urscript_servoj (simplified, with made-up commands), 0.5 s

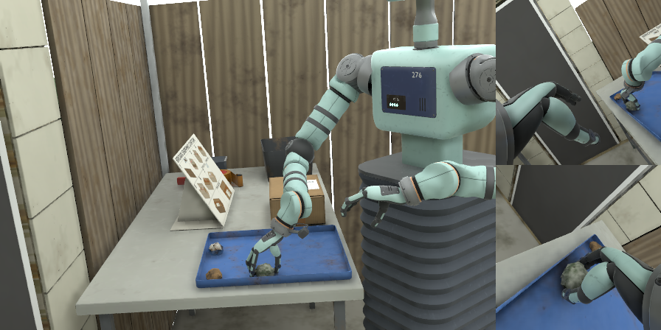R joints 35 23 -58 78 29 -87 112, 484 -135 20, 0 1 -100, 91 -41 0, 50, tips 13 14 104, 18 81 107, 4 71 105. L joints 8 55 -32 127 43 -29 39, 388 133 227, 26 -51 -82, -77 41 -49, 66, tips 12 0 105, 18 -78 107, 3 -78 105. Torso joints 362. Base. Camera 1170 955 660, -50 -83 -25, -84 53 -8
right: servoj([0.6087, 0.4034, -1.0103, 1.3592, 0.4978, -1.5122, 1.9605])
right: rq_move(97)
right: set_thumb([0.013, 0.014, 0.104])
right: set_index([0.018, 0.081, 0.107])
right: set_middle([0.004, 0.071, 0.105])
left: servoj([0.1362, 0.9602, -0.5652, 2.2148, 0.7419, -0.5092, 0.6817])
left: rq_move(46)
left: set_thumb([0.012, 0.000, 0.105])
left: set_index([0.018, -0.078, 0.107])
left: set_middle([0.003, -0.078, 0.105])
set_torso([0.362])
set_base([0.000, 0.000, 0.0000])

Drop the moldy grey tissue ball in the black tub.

right: rq_move(153)
right: set_thumb([0.013, 0.021, 0.103])
right: set_index([0.018, 0.078, 0.107])
right: set_middle([0.004, 0.063, 0.104])
left: rq_move(45)
left: set_thumb([0.013, 0.000, 0.105])
left: set_index([0.018, -0.082, 0.106])
left: set_middle([0.003, -0.078, 0.106])
set_base([0.000, 0.000, -0.0003])
